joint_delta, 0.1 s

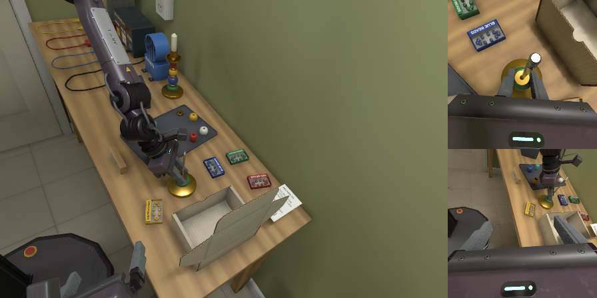R joints -14 46 3 105 -76 10 162, 354 -192 210, 10 82 -57, 91 16 38, 110. L joints 60 31 -113 83 -12 -35 -75, 526 88 54, 54 -16 -82, -29 -96 0, 28. Torso joints 931. Base. Camera 434 -366 713, 27 61 -74, 96 -22 17

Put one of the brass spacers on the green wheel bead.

R499500501501500500500500 L500500500500499501500523 B500500500
